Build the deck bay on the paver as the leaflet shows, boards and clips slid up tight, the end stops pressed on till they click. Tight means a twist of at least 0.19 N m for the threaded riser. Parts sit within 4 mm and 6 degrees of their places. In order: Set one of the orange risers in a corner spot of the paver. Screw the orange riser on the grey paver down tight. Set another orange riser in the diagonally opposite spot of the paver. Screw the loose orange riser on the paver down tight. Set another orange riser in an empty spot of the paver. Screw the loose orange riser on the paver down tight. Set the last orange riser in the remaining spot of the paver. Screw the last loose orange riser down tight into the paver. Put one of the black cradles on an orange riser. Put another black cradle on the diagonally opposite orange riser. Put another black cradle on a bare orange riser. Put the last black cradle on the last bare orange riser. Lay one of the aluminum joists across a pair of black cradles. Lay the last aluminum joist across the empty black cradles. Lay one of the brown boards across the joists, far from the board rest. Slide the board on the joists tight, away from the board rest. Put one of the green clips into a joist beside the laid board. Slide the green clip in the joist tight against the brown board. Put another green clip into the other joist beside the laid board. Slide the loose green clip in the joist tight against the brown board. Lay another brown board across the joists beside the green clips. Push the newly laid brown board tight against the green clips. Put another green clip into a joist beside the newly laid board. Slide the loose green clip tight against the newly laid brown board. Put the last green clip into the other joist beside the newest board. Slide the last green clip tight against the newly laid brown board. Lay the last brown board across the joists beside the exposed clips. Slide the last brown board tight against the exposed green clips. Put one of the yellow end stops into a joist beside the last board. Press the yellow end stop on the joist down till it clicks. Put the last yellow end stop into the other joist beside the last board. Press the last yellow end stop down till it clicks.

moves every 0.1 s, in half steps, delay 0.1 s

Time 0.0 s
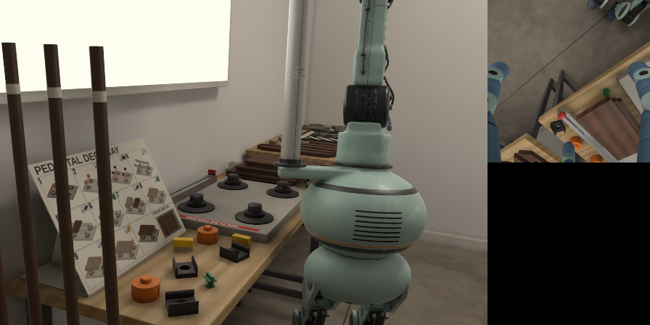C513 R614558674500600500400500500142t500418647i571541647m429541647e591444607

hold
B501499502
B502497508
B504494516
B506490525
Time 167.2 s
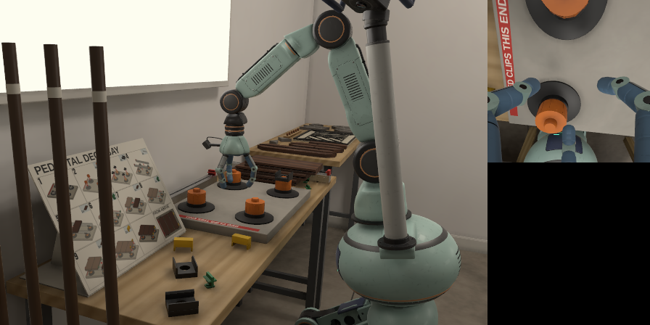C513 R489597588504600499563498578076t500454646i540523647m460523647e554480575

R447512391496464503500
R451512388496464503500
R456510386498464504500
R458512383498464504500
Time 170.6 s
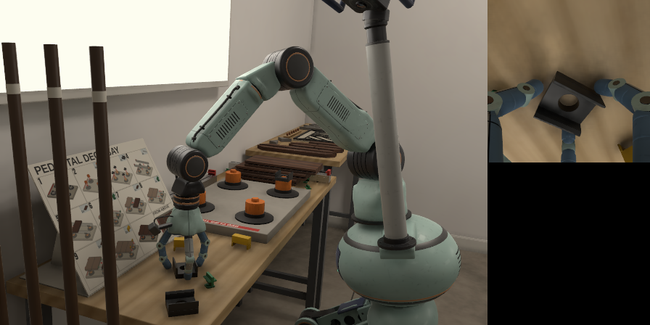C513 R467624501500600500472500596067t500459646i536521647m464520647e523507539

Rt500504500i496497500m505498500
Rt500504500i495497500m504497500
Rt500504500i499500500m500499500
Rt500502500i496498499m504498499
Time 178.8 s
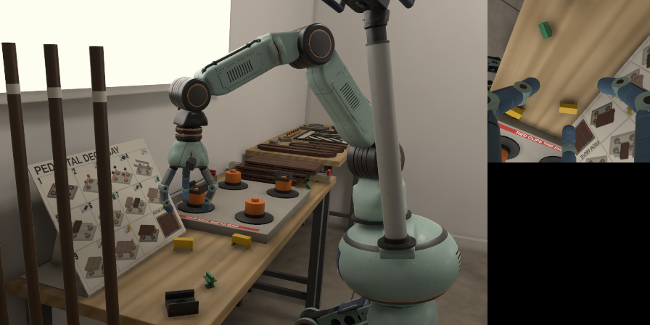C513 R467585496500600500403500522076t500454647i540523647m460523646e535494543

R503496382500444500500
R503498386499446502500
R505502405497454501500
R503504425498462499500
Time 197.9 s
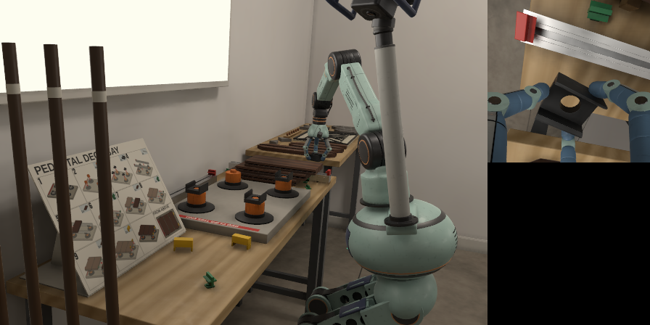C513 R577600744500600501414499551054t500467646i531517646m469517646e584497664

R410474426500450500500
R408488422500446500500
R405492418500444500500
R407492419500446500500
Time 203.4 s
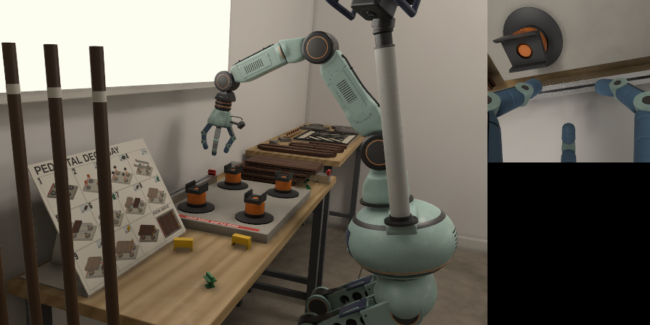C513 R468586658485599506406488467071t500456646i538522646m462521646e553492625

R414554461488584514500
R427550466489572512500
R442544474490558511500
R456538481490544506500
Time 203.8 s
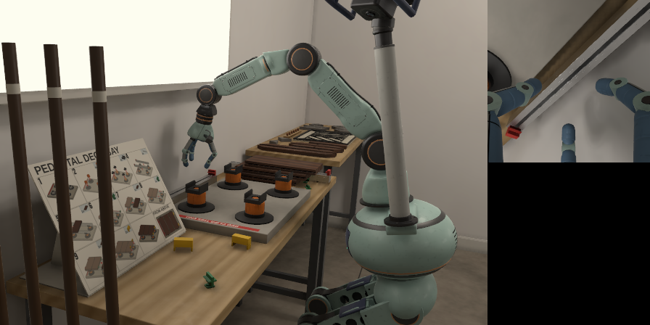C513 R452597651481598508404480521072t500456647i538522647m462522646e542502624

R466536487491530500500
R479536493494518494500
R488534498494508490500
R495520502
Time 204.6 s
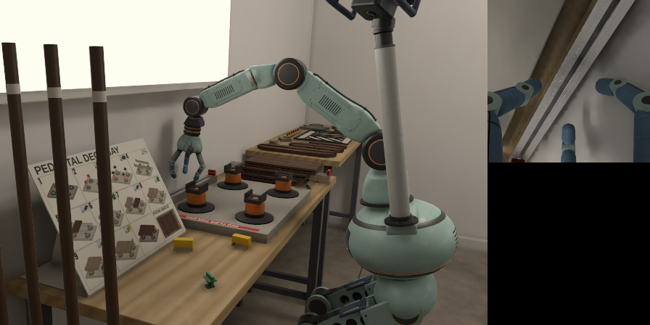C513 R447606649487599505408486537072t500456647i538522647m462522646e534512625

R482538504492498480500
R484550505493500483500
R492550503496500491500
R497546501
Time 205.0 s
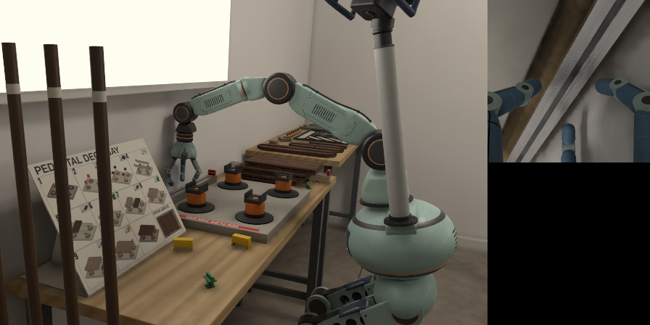C513 R445616649498600501407498537072t500456647i538522647m462522646e526526628

R497540501
R499524502
hold
hold
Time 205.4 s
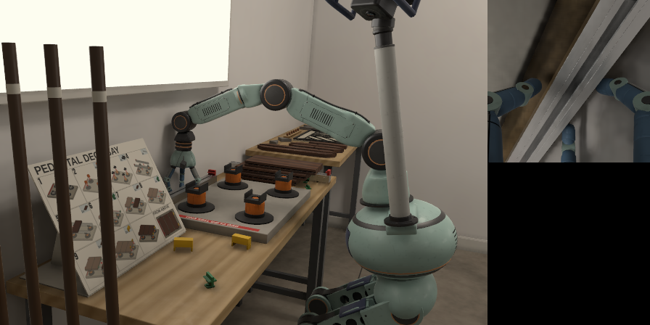C513 R444621650498600500407498537072t500456647i538522647m462522646e525529628

hold
Rt500512500i490494500m510494500
hold
Rt500513500i489494500m510494500
Rt500500499i489494500m510494500
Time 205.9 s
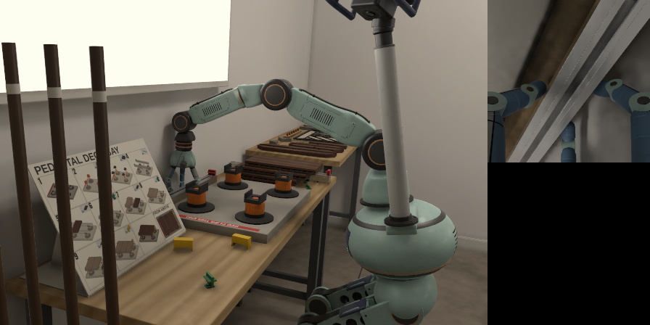C513 R444621650498600500407498537055t500464647i531518647m469518646e525529628

Rt500508498i493495498m507495498
Rt500523491i478485488m523486489
Rt500537483i468478477m533479477
Rt500540479i467476474m533476474
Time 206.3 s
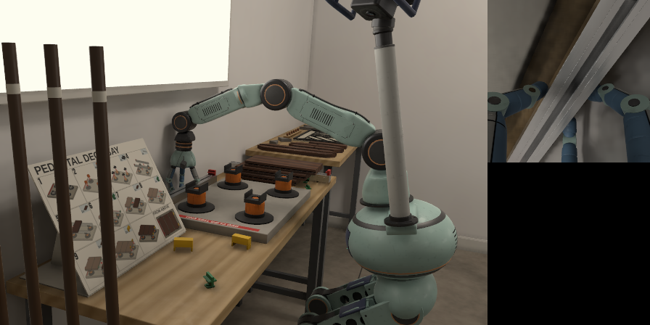C513 R444621650498600500407498537040t500466647i519516644m481516644e525529628

Rt500542477i476475480m523475481
Rt500541479i488475488m511475489
Ri491474489m509474489
Ri492473488m508473489
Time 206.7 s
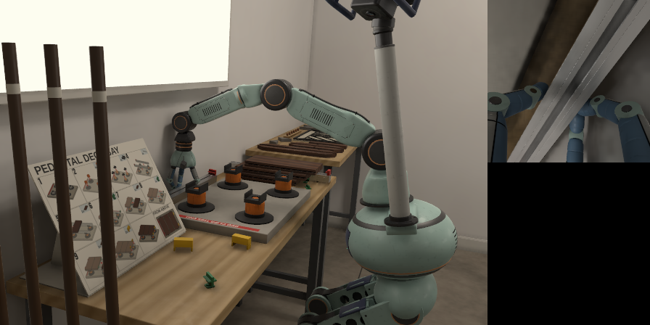C513 R444621650498600500407498537028t500466647i506515640m494515640e525529628

Rm507472488
R501488498501500503500t500541478i494472488m506472488
R504466497503500508500t500541479i481478480m518478481
R509446496505500512500
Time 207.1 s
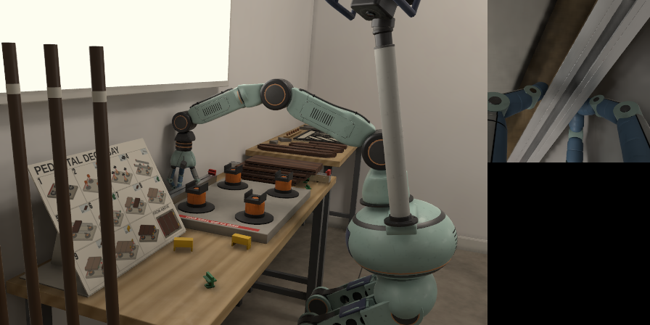C513 R444620649497600501407497537028t500465647i506514640m494514640e526525627

R516432495507500513500
R523422490505500512500
R533412486505500512500
R546406481506496510500
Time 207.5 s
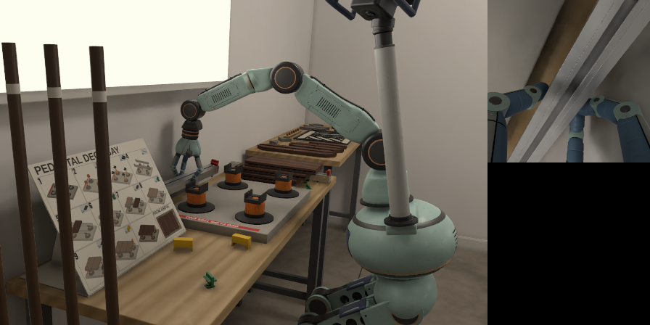C513 R448605648487599505408486536028t500466647i506515640m494515640e537508624

R558406476504492505500
R570418469500482496500
R586430462498468483500
R597450458498448478500
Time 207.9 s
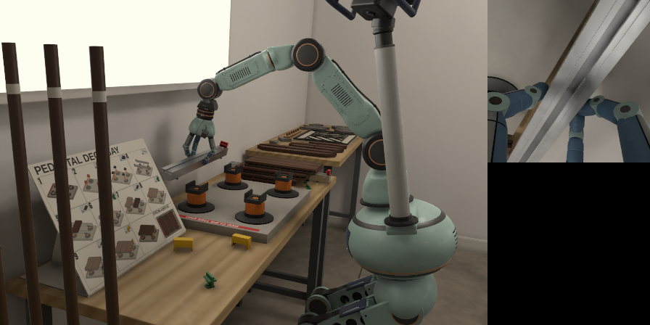C513 R462586642485599506405484526028t500466647i506515640m494515640e552492619

R597468458500430479500
R592482458502416483500
R584494461501412489500
R572500466500410491500
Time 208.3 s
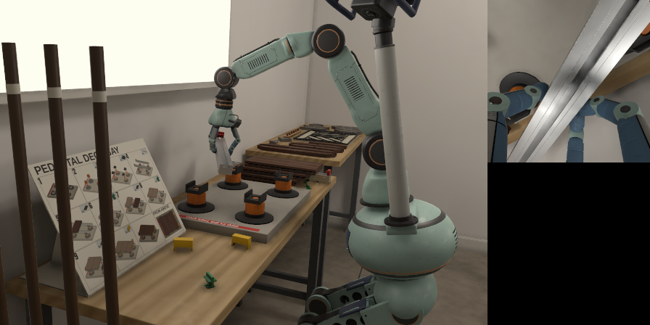C513 R483580633496600502404496473028t500466647i506515640m494515640e566483616

R557500474500410491500
R542500481499410493500
R527500487499410497500
R519500490500410500500
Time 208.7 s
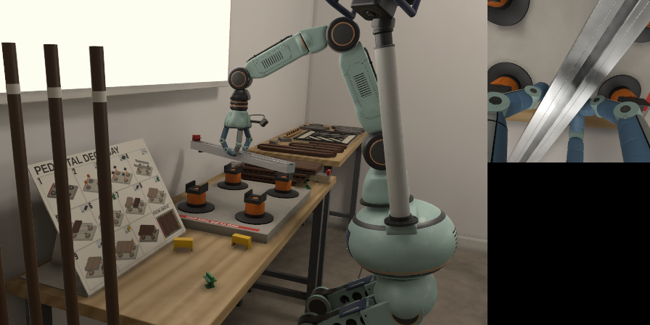C513 R494581628500600500443500418028t500466647i506515640m494515640e572479614

R516500491501412498500
R522500489501412498500
R535500485500412500500
R551498477500412500500
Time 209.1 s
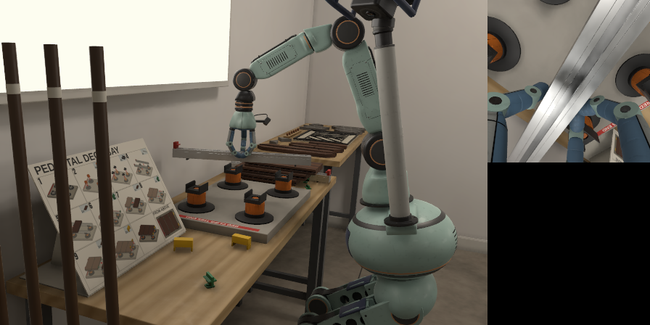C513 R499581625500600500507500400028t500466647i506515640m494515640e577478613

R567500472502410501500i482477481
R576502468502412501500
R580502468500412500500
R572506470500420500500
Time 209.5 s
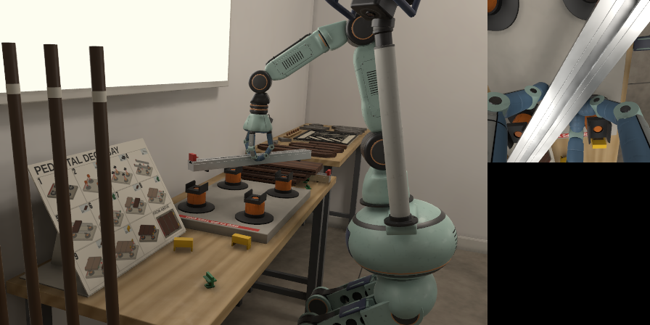C513 R514582619500600500568500426028t500466647i506515640m494515640e590474611

R557512478500434500500
R538520484501456498500
R519528490501478498500
R506526497500492500500
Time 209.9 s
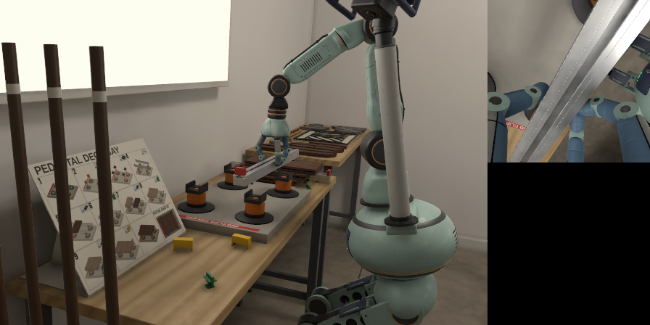C513 R525586615500600501592500462028t500466647i506515640m494515640e596473611

R502512501
hold
hold
R504514502500500504500
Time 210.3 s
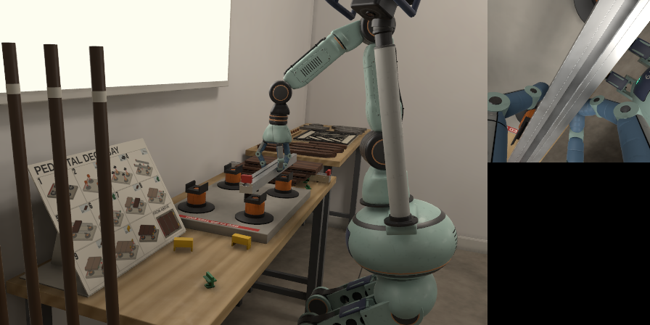C513 R525589614500600501593500463028t500466647i506515640m494515640e595473611

R505528503499500506500
R504532500499500506500
R503528499
R502526501
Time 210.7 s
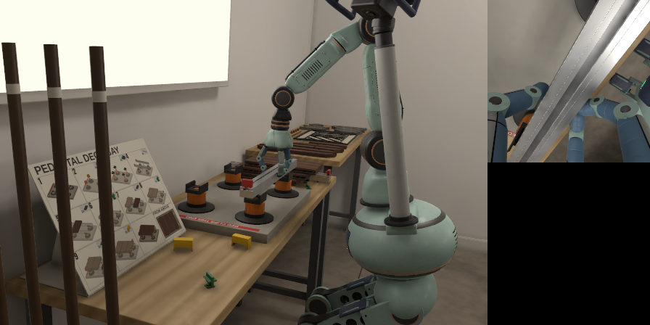C513 R526595615496600500593503463028t500466647i506515640m494515640e592474611

R502526501
R502520501
hold
Ri483477483m517478482
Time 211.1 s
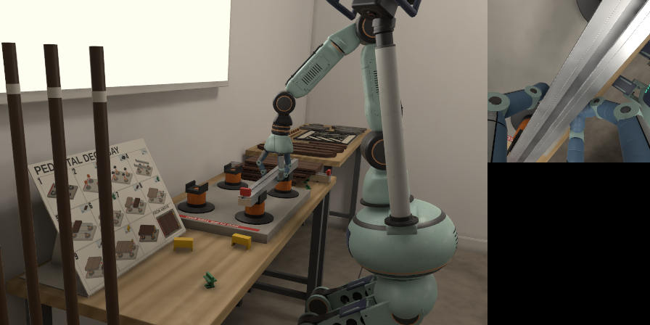C513 R526597615495600500593505463028t500466646i504516639m494516639e591474611

hold
R501512498
R503494499t500539480
R503474499
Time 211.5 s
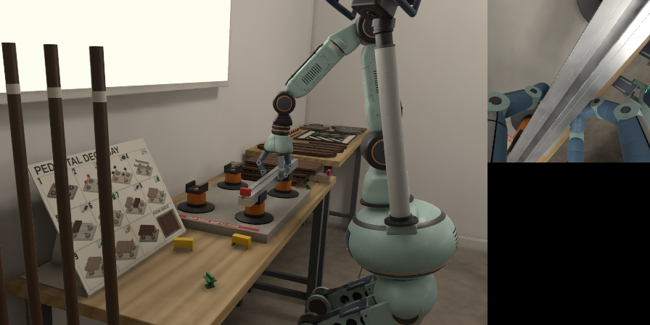C513 R526597615496600500593504463029t500467646i504516639m494516639e592474611

R501456498m518477482
R500454500
R500472500
R500490500
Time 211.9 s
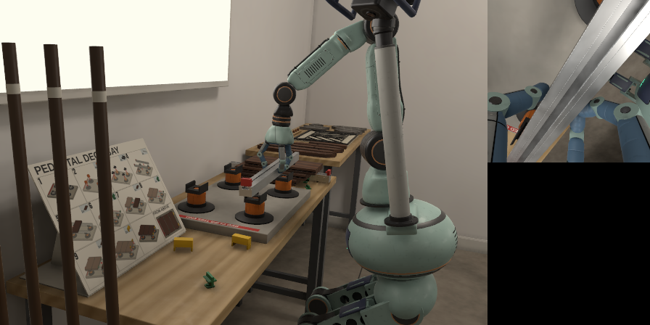C513 R526589615496600500593504463029t500467646i504516639m494516640e598473610

hold
hold
R499508502497498505500
R497518505494496511500
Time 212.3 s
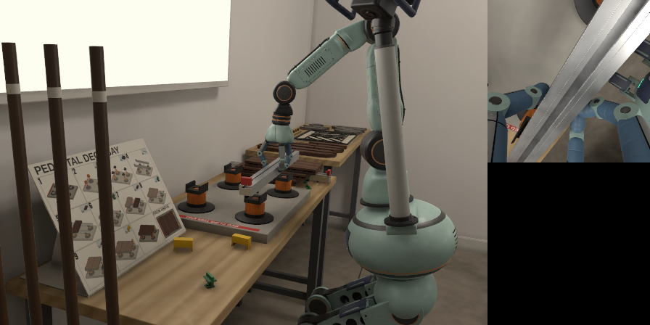C513 R526590615495600499593505464029t500467646i504516639m494516640e597473610

R498522508494498511500
R499522506495498509500
R500522504497498505500
R501522503
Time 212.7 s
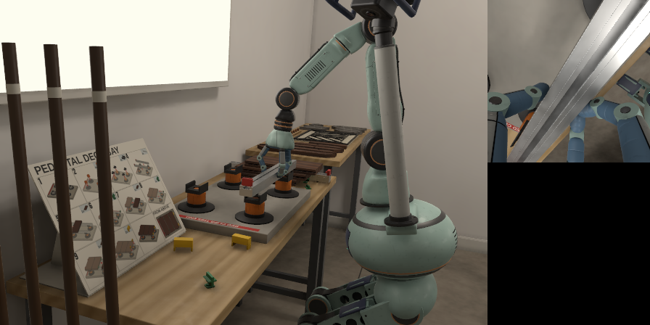C513 R525595616489599495593509465029t500467646i504516639m494516640e595473610

R500522500
R501520498
R501512498
hold
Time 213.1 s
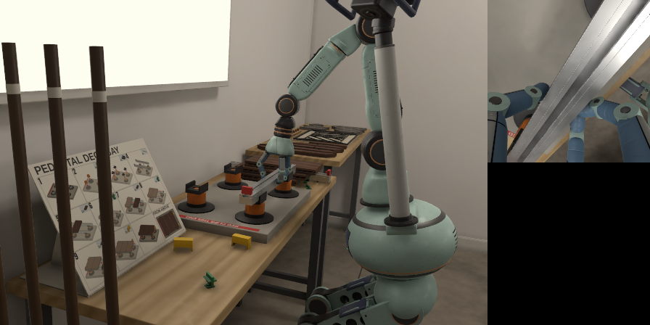C513 R526599616489599495593509466029t500467646i504516639m494516640e592474611

R500500500
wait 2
R501500503502502501500
R503502508502504501500
R503502511503504499500
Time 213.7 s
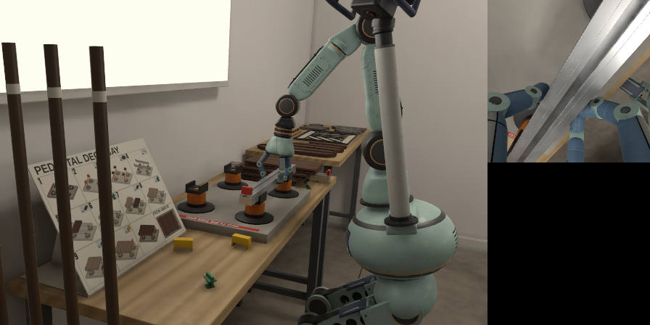C513 R526599617489599496593509464029t500467646i504516639m494516640e592474611

R504502509
R504502509
hold
hold
R503500504
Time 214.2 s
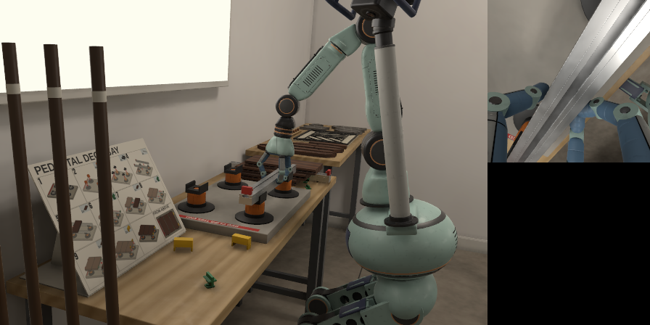C513 R526599617489599497593509464029t500467646i504516639m494516640e592474611

R500502500t500531487i485485487m516485487
R500502500t500511497i495493497m505493497
Rt500499500i501500500m499500500
Rt500497500i502501500m497501500
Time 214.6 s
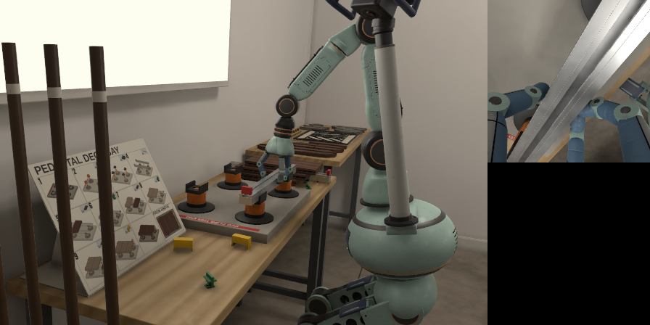C513 R526599617489599497593509464030t500465647i505516640m493516640e592474611

Rt500495499i504502500m496502500
Rt500484500i523510505m478510505
Rt500481500i532509506m471510506
Rt500490500i528506505m473505505
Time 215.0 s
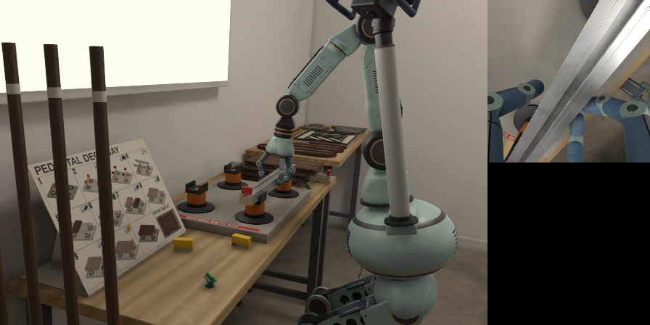C513 R526600617489599497593509463061t500451647i523523644m476524644e592474611

Rt500501500i517501502m483501502
Ri508499501
Rm496500500
hold
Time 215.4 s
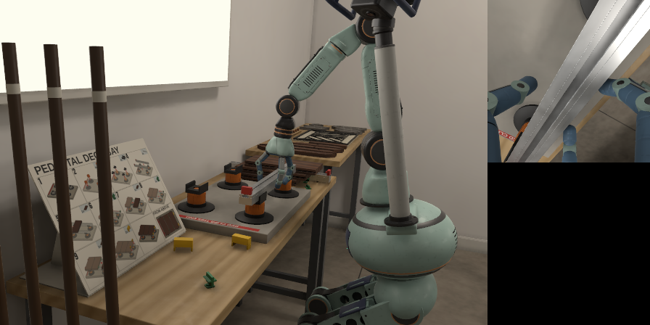C513 R526600617489599497593509463079t500452647i540524646m459524646e592474611

Ri502500500
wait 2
R502478501
R505456503500502500500
R507450513498508499500
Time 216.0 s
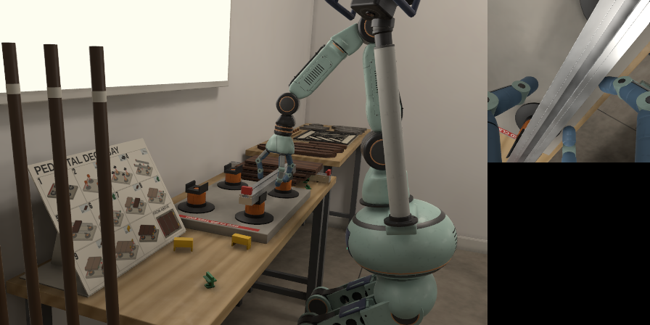C513 R526595617489599497592509463080t500452647i542524646m459524646e597473610

R507456526496518498500
R508464545497532496500
R508470565496544495500
R511476590492560494500
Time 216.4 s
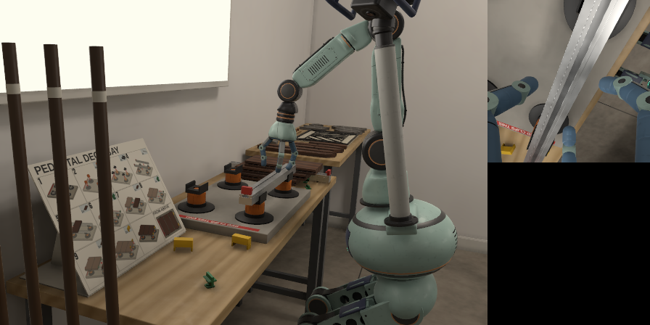C513 R528586626490599497582506443080t500452647i542524646m459524646e601472607

R512482610492574494500
R513484620493576492500
R514486623493574492500
R514488623495568493500
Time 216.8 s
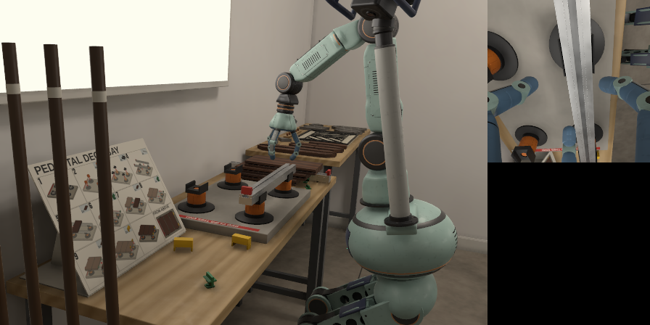C513 R531582651493600494539498408080t500452647i542524646m459524646e593473609

R513488625497564492500
R513490625497556492500
R513492625497552494500
R515492626498546495500
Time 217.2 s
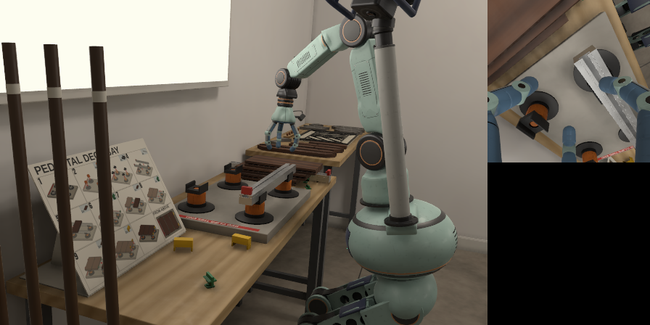C513 R534580678495600493496493400080t500452647i542524646m459524646e583477620

R513494625500540496500
R513496622500532496500
R513496625500526496500
R514496623502520496500
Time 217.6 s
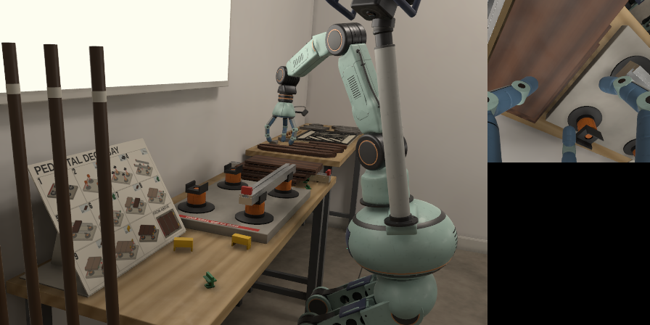C513 R537578706497600493470492405080t500452647i542524646m459524646e576484638

R514498623501514498500
R513502620501508498500
R513512620
R510534600
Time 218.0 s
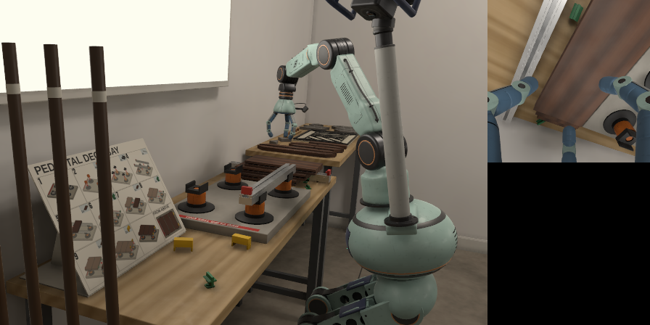C513 R540579733498600493463492407080t500452647i542524646m459524646e573497658

R507560581502500501500
R502584551
R501598528
R497586510
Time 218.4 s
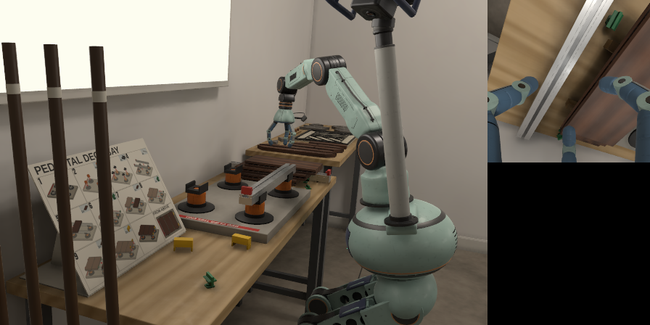C513 R542596745498600493463492407080t500452647i542524646m459524646e571510671

R497558501
R499530497
hold
hold
